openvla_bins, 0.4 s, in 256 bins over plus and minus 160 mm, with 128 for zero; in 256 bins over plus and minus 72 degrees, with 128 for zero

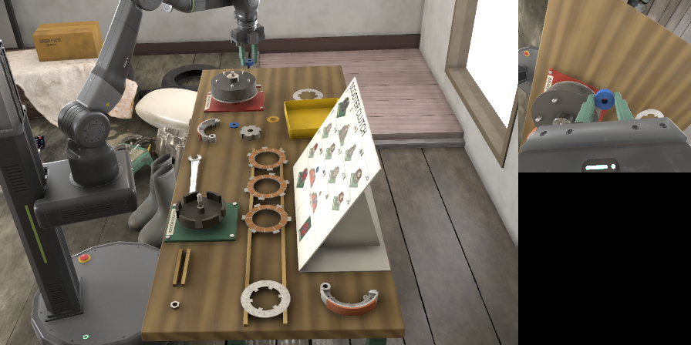R -35 -395 2004, 4 82 57, 87 -31 39, 35. Base. Camera 929, -4 -82 -57

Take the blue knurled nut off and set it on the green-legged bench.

147 153 182 125 74 90 58 128 128 128
